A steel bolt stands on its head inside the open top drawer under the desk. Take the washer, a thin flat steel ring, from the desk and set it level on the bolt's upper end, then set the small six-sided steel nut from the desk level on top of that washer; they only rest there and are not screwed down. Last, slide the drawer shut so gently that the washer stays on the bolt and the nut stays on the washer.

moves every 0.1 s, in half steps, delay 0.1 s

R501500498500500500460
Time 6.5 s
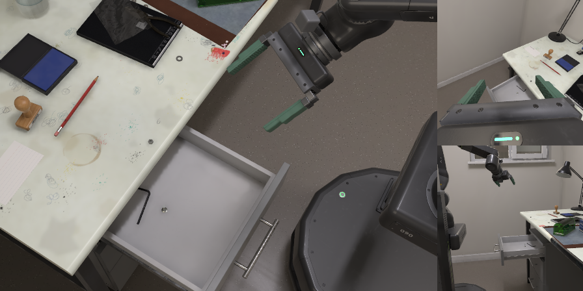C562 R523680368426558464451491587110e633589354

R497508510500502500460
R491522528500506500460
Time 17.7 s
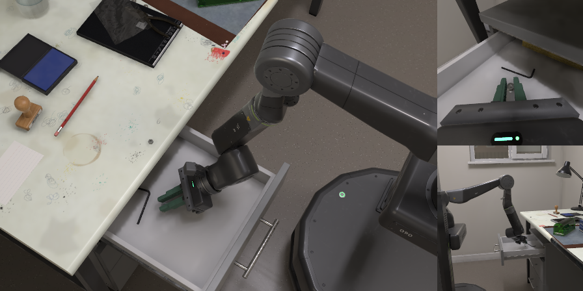C562 R481803369421559481477500597014e541675387

R501500498500500500507
hold
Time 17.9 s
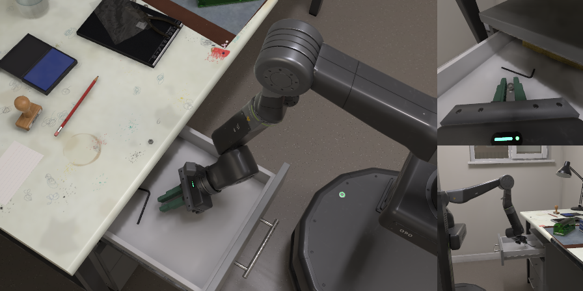C562 R481803369421559481477500597018e541676387

hold
hold
hold
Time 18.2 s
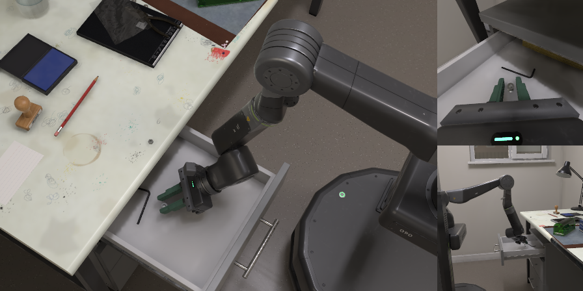C562 R481803369421559481477500597024e541676387

hold
hold
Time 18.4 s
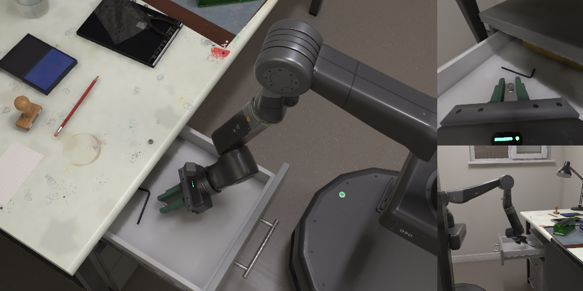C562 R481803369421559481477500597021e541676387

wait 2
R512480501
R522456504
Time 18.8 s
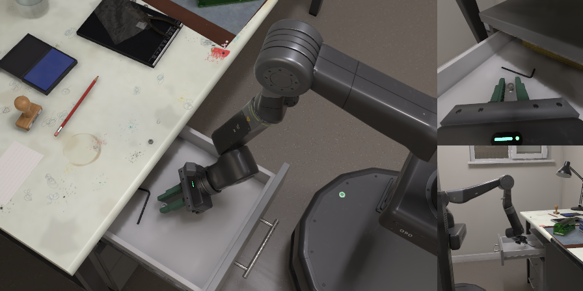C562 R481803369421559481477500597021e541676387

R527432507
R527418507500502500500
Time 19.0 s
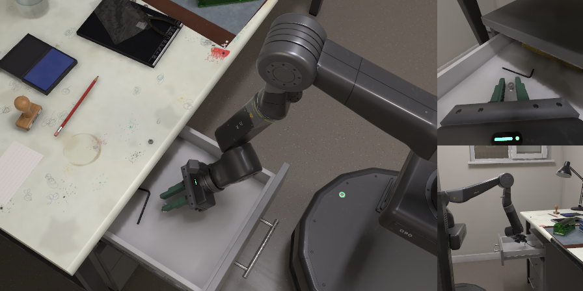C562 R483798370421559481477500597021e543671387

R524408508500504500500
R524402508500506500500
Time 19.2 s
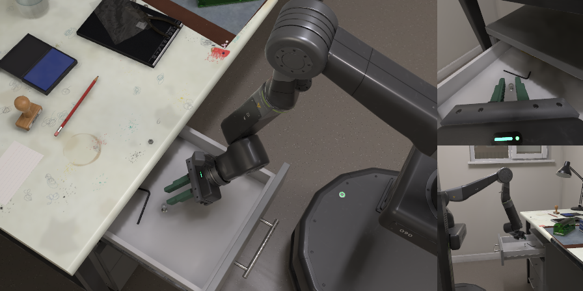C562 R486789371421559482478500597021e546662388

R523400509500506500500
R523400509500506500504
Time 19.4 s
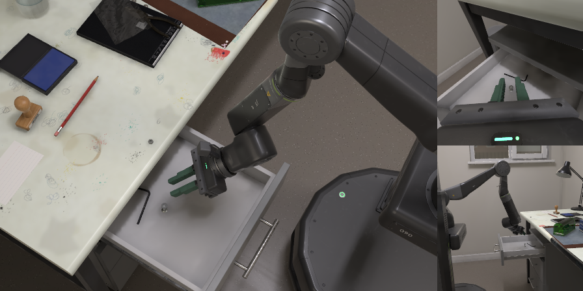C562 R489779371421559484480500598021e550651387

R522400511500506500500
R519400511500506503500
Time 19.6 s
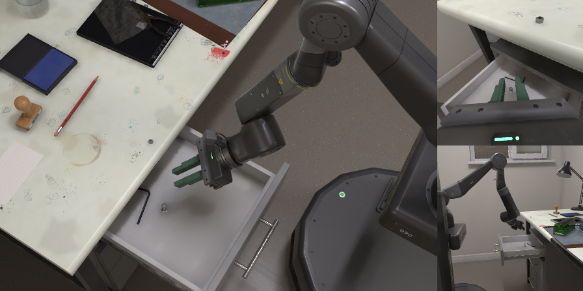C562 R491768373420559486482500598021e556641386

R511402518502504501500
R501406526500504500500
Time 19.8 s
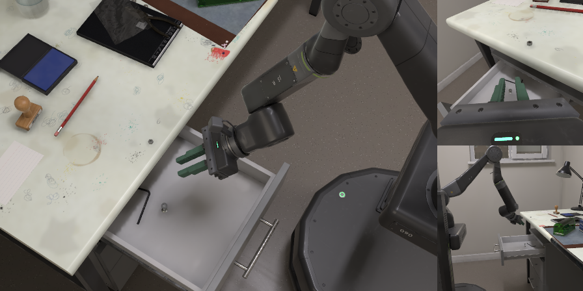C562 R493756374420558488485500599023e562630384

R485424534500504500500
R473446537500504500500
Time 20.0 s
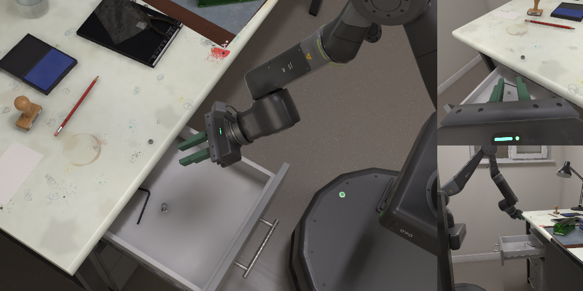C562 R494746377419558489486500599025e570622381

R472470531
R477486521
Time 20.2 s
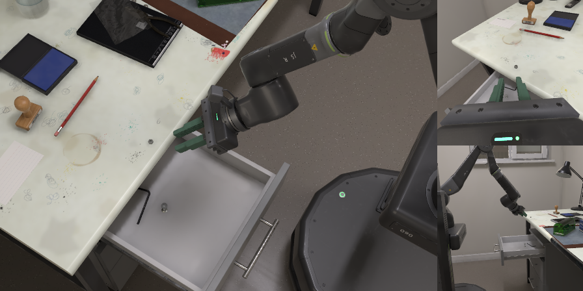C562 R491740381419558490487500599025e573618380

R487496511
hold
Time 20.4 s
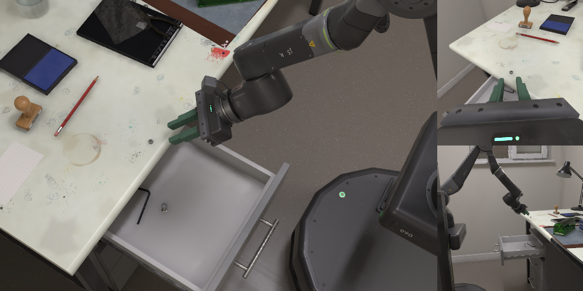C562 R488738384419558490488500599025e573618380

hold
hold
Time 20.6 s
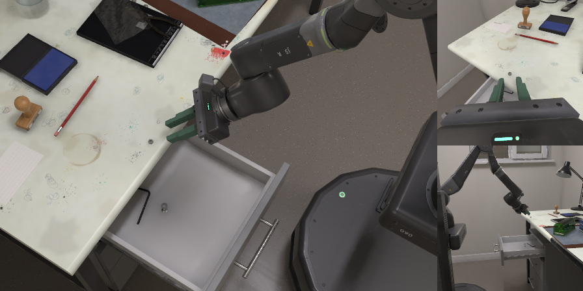C562 R487738384419558490488500599025e573618380

hold
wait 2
R490502497
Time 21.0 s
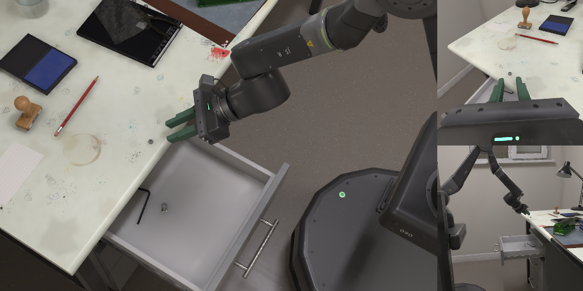C562 R487738384419558490488500599025e573618380

R476506495
R468510494
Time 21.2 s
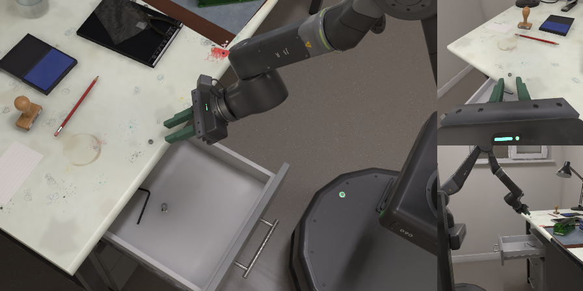C562 R486739384419558490488500599025e573618380

R466508492
R470508493
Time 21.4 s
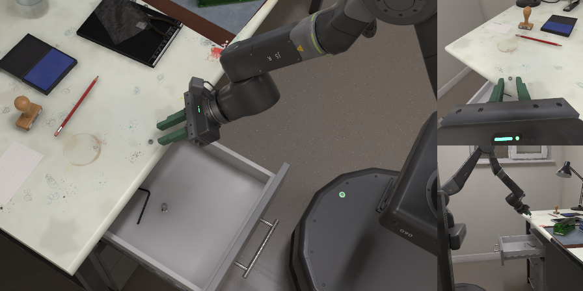C562 R482740384419558490488500599025e570620379

R476508495
R485510497
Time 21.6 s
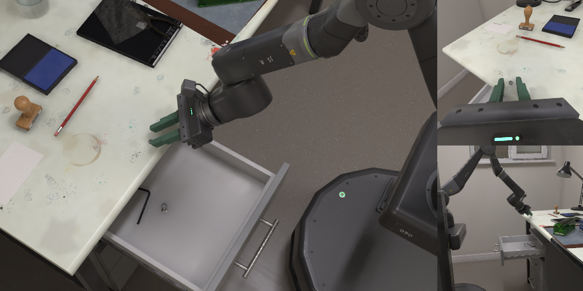C562 R478741383419558490488500599025e568622378

R490510497
R493510500
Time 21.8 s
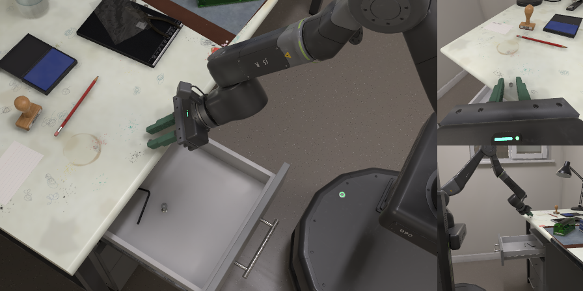C562 R477742383419558490488500599025e567623378

R498508499
R501504498
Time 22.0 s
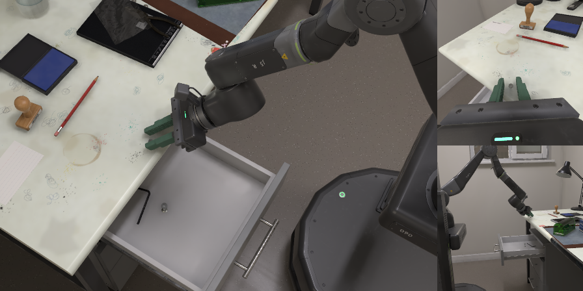C562 R476744383419558490488500599025e565625378

hold
hold
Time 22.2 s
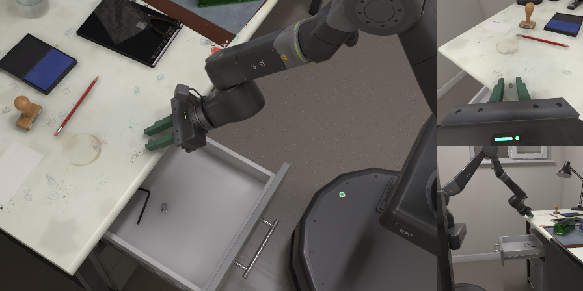C562 R476744383419558490488500599025e565625379

R502500501501500498483
hold
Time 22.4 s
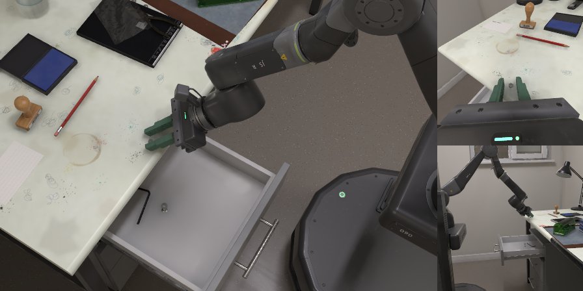C562 R476744383419558490488500599025e565625379

R501498498500500500500
hold
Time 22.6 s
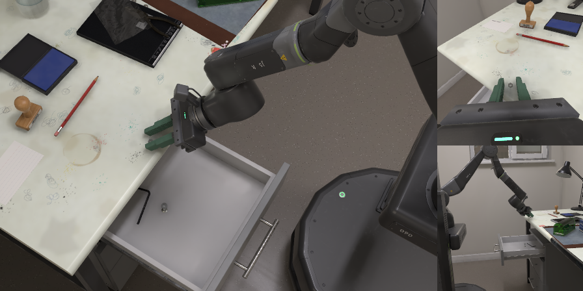C562 R476744383420559490488500599025e565625378

hold
hold
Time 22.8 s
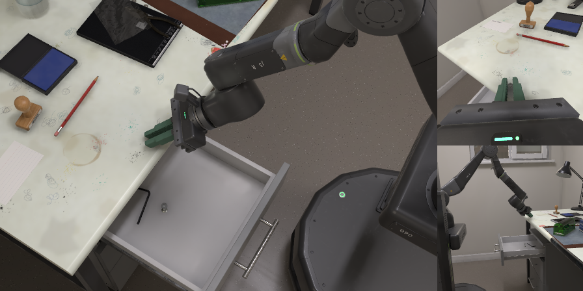C562 R476744383420559490488500599010e565625378

hold
R501490498500500500497
R503480500
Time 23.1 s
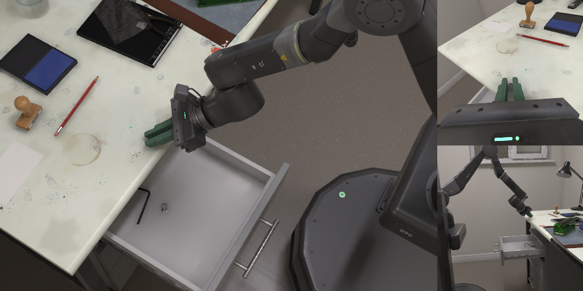C562 R476744383420559490488500599010e565625378

R507474498
R509470494
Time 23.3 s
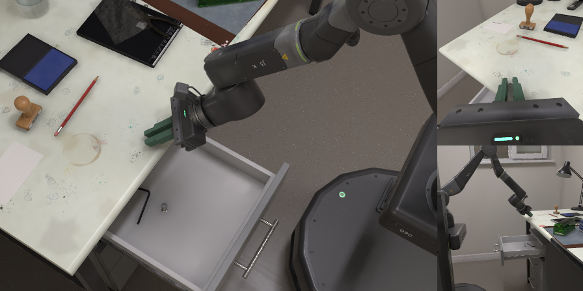C562 R476742383420559490488500599010e566624378

R512474491
R513484492
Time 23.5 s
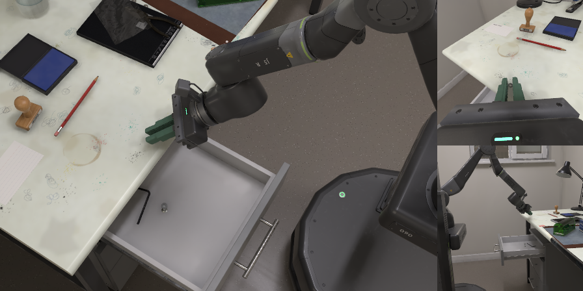C562 R477739382420559490488500599010e568621376

R509492494
hold
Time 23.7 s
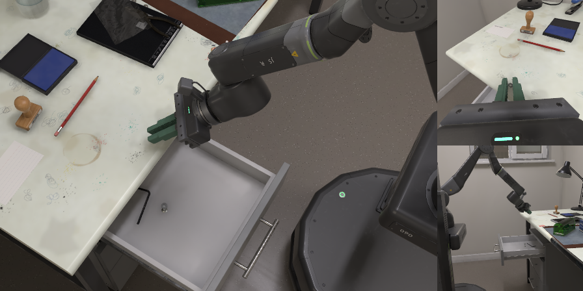C562 R478737381420559490488500599010e570619376

hold
hold
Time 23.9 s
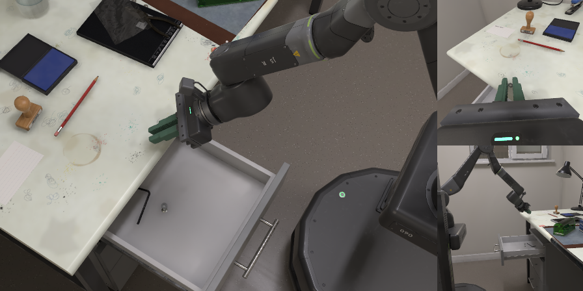C562 R479737381420559490488500599010e570619375

R519500487
R536504474500498500500
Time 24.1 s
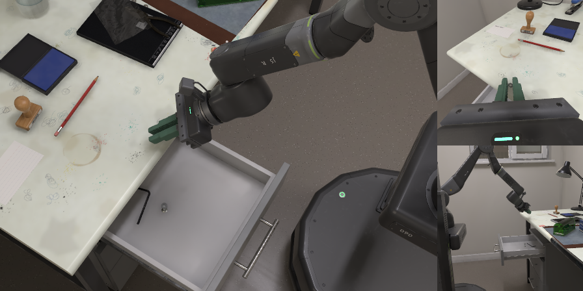C562 R479737381420559490488500599010e570619375

R548520466500496500500
R549544464500496500500
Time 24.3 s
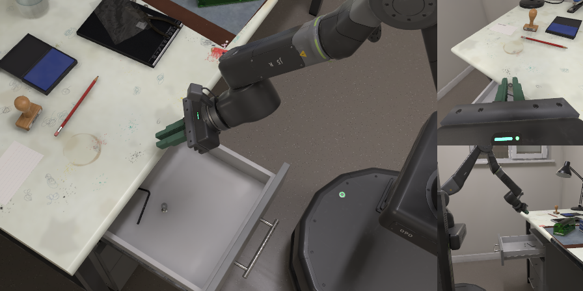C562 R484738377420559489487500599010e571618375

R540568470499496502500
R527584477499494502500
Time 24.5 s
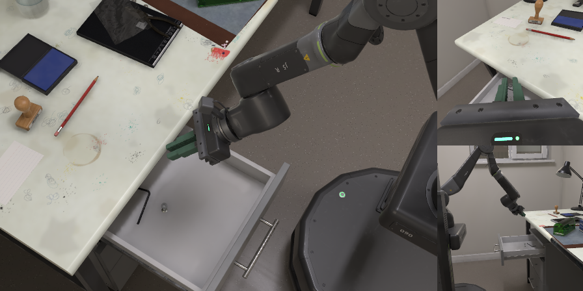C562 R489744373420559488486500599010e570620376

R518594486500494500500
R512598491500494500500
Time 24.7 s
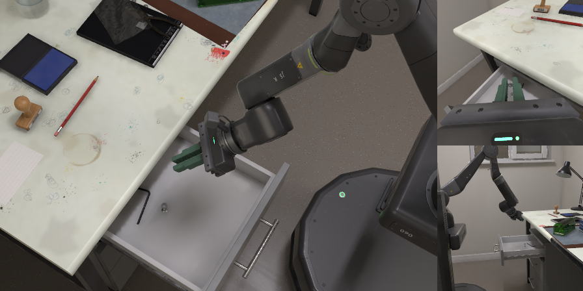C562 R491754372420559486483500599010e564626380

R505598496499494502500
R504598498499494502500
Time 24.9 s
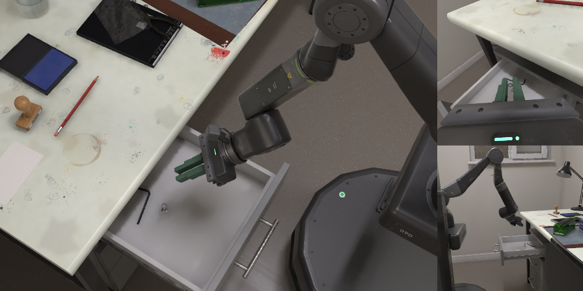C562 R492765371421559485481500598010e558636383

R503598500500494500500
R500596500
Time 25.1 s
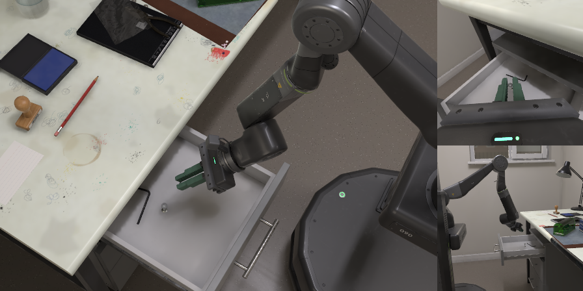C562 R492776371421559483479501598010e553646387

R500584500500496500500
R502570501
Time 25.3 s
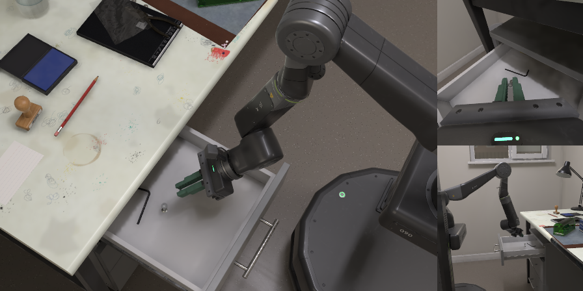C562 R492787371421559482478501597010e548657389

R502552501
R500534500
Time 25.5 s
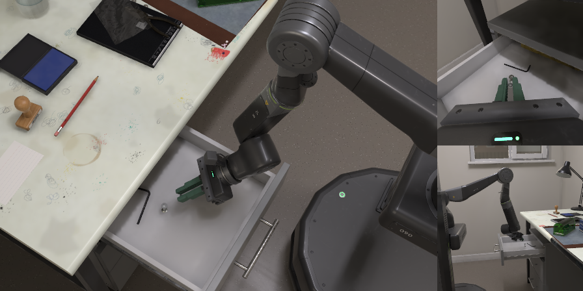C562 R492794371421559481477501597010e546665391

R500516500
hold
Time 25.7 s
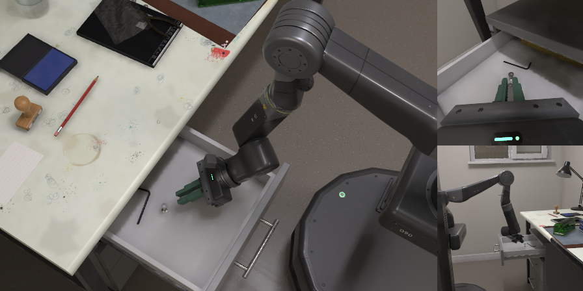C562 R492798371421559481477501597010e545669392

hold
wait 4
R490500497
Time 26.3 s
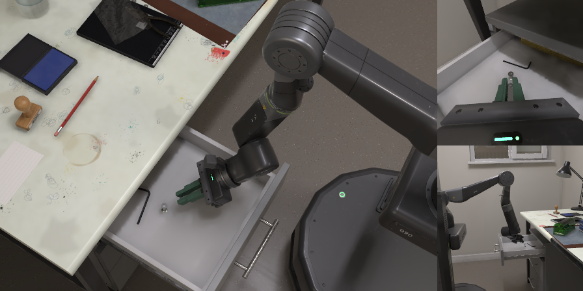C562 R492798371421559481477501597010e545670392

R475502494
R467502491
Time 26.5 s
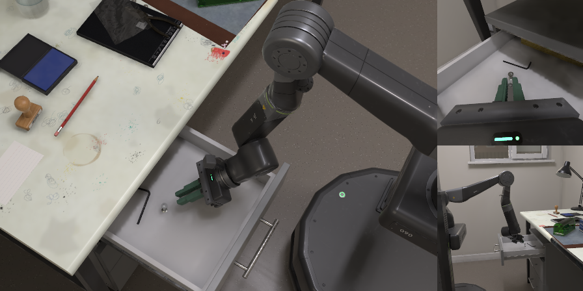C562 R491798371421559481477501597010e545670391

R467502491502500501500
R470502493
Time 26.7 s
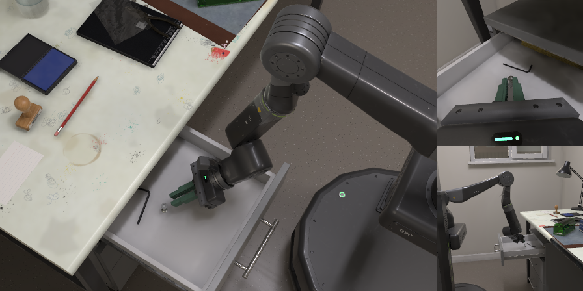C562 R487798370421559481477501597010e544671389

R476504495
R485506497
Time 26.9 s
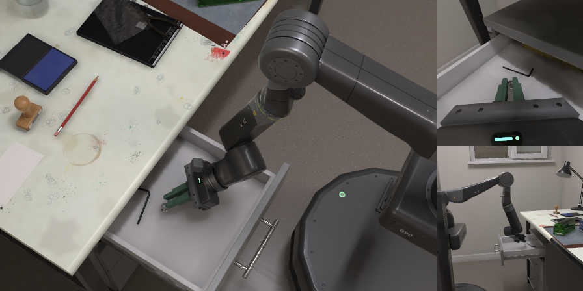C562 R484799369421558481477500597010e543671388

R492508497
R497508498
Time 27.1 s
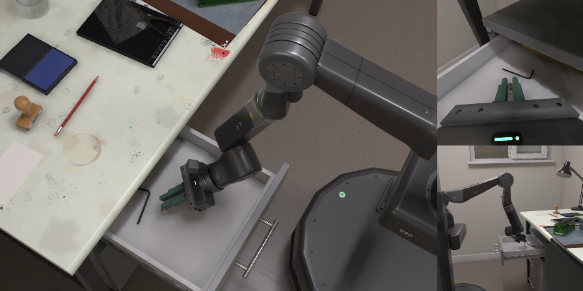C562 R482800369421558481477500597010e542672387

R501508498
hold
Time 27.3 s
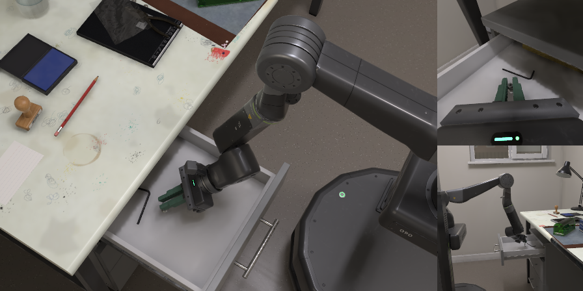C562 R481801369421558481477500597010e542673387

R500500500
hold
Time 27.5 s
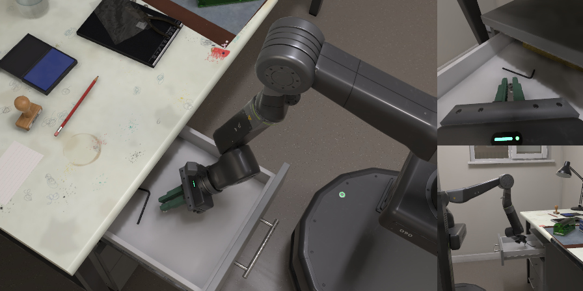C562 R481801369421558481477500597010e542674387

hold
hold
R502502501
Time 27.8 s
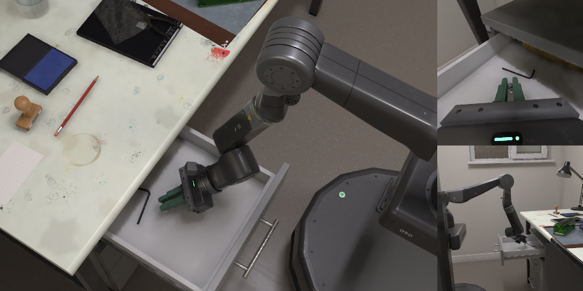C562 R481801369421558481477500597010e542674387

R502504501
hold
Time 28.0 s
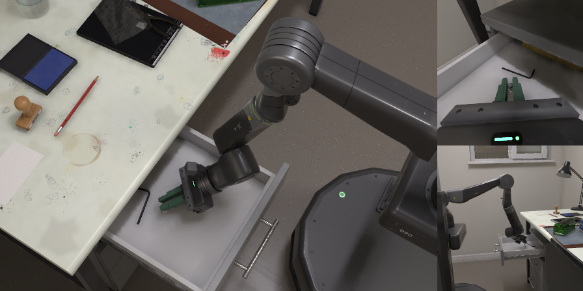C562 R481802369421558481477500597010e542675387

R501500498500500500511
hold
